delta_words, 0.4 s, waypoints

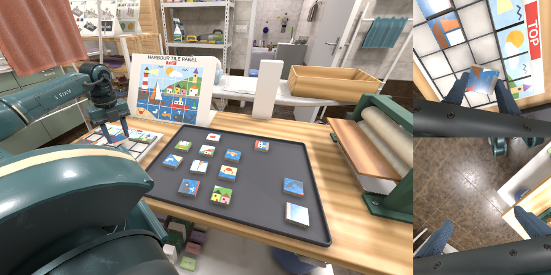R 486 98 -110, 0 100 0, -66 0 75, 110. L -307 335 504, 1 100 1, 75 -1 67, 47. Base. Head 49 34. Camera 1196, 0 56 83, 100 0 0

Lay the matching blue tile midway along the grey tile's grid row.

R right 0 L left 46 down 10 near 18 ccw 29 close 12
